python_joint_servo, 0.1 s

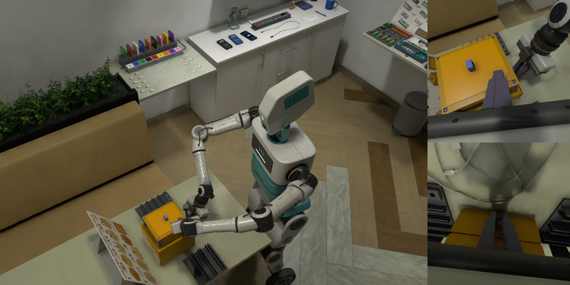R joints 80 12 -113 87 -127 58 80, 530 -4 44, 41 9 -91, -21 98 0, 14. L joints 101 25 -122 59 -22 61 -84, 590 65 242, -3 -67 -74, -100 5 0, 0. Torso joints 395. Base. Camera 886 1101 1906, -28 -63 -72, -92 39 2
right.servo_j([1.395, 0.209, -1.966, 1.510, -2.209, 1.007, 1.392])
right.gripper.move(0.014)
left.servo_j([1.767, 0.438, -2.131, 1.036, -0.380, 1.056, -1.461])
left.gripper.move(0.000)
torso.move(0.395)
base.move(0.000, 0.000, 0.000)

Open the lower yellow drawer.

right.servo_j([1.391, 0.247, -1.975, 1.618, -2.264, 1.044, 1.468])
right.gripper.move(0.000)
left.servo_j([1.764, 0.436, -2.133, 1.035, -0.382, 1.054, -1.459])
